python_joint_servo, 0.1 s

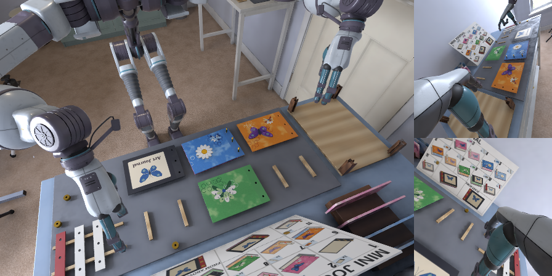R joints 119 53 -81 102 59 -71 52, 843 -240 876, -1 0 -100, 100 1 -1, 91, tips 16 -9 153, 30 52 80, 6 152 150. L joints 104 76 -55 93 103 -71 -29, 732 490 942, 0 0 -100, -72 69 0, 119, tips 22 14 152, 30 -130 154, 6 -130 154. Torso joints 291. Base. Camera 1129 -100 1449, -56 23 -80, 41 91 -3
right.servo_j([2.079, 0.919, -1.415, 1.782, 1.025, -1.235, 0.906])
right.gripper.move(0.091)
right.move_thumb(0.016, -0.009, 0.153)
right.move_index(0.030, 0.052, 0.080)
right.move_middle(0.006, 0.152, 0.150)
left.servo_j([1.815, 1.319, -0.968, 1.631, 1.797, -1.244, -0.505])
left.gripper.move(0.119)
left.move_thumb(0.022, 0.014, 0.152)
left.move_index(0.030, -0.130, 0.154)
left.move_middle(0.006, -0.130, 0.154)
torso.move(0.291)
base.move(0.000, 0.000, 0.000)

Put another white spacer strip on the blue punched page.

right.servo_j([2.074, 0.956, -1.410, 1.712, 1.062, -1.181, 0.807])
left.servo_j([1.815, 1.318, -0.968, 1.630, 1.797, -1.245, -0.505])
